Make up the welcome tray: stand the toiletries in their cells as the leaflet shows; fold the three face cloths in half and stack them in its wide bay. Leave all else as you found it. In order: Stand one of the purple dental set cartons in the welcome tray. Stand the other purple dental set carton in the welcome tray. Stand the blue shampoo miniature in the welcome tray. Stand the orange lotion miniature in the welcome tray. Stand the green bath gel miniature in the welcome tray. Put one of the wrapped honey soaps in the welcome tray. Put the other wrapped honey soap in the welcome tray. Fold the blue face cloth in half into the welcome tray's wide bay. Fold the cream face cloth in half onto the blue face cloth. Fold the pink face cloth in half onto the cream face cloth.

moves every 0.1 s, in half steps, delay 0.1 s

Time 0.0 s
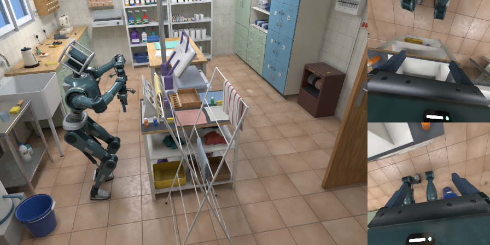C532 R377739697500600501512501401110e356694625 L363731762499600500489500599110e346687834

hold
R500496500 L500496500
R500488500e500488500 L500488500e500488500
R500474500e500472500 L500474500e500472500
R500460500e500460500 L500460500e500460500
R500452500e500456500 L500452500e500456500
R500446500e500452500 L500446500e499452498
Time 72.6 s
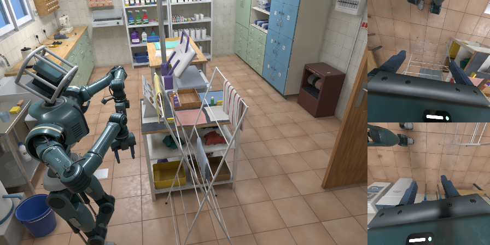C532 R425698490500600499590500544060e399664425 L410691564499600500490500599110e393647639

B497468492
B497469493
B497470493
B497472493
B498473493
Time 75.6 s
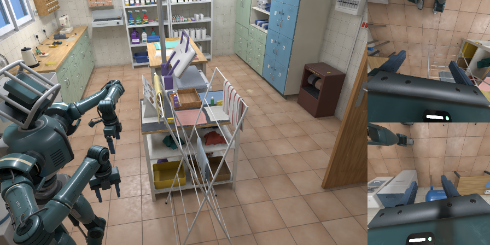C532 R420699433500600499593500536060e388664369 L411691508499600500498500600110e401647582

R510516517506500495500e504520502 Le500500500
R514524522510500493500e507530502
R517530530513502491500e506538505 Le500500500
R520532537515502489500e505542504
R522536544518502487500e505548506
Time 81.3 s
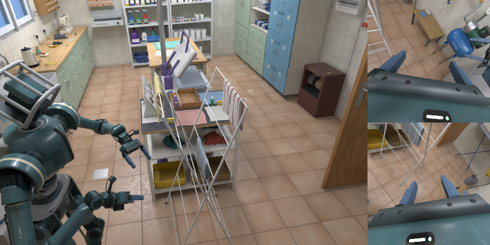C532 R441727458564556552576442470060e358724378 L439725513560559446450475417110e361718597

L500510524489480505500e475504506
L500508517492486503500e484500505
L503506510495492504500
hold
hold
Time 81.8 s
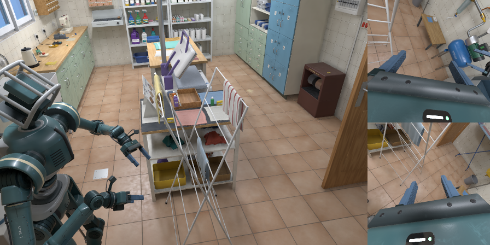C532 R441727458564556552576442470060e358724378 L439727519566557451465465413110e355720598

hold
Le496510491
Le486534471
Le479552451
Le477558438
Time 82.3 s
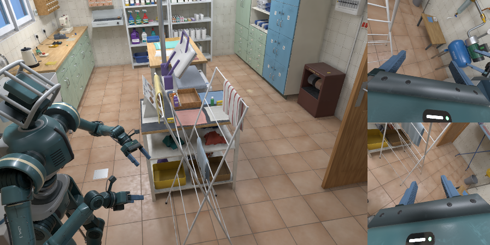C532 R441727458564556552576442470060e358724378 L440727519566557451465465413110e354723595

Le481554433
L500500500e481552427
Le482548421
Le485544415
L501500502502498499500e488538412
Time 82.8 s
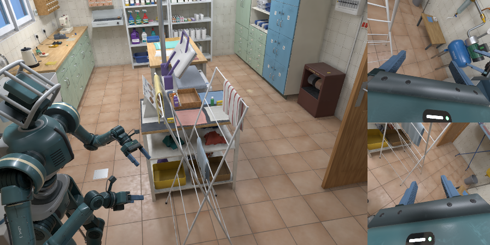C532 R441727458564556552576442470060e357724378 L440727519566557450465464413110e349736577

Le490532411
Le493526406
Le497518418
L500502500500500500500
L500500500
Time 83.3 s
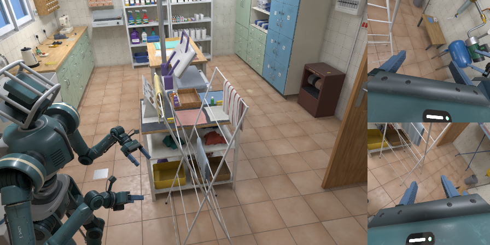C532 R441727458564556552576442470060e358724378 L440727519566557451466465413110e346744554

hold
hold
hold
Re496508508
Re488530531
Re479548553
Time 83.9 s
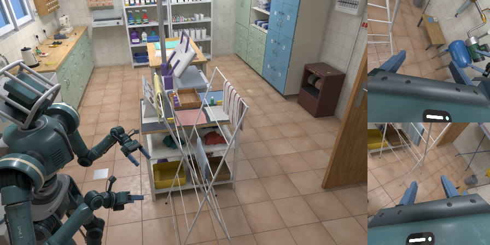C532 R441727458564556552576442470060e357724379 L440727519566557451465465413110e346744553

Re477552566
Re479548573
Re479546577
R498500501e481542583
R498500501e484536586
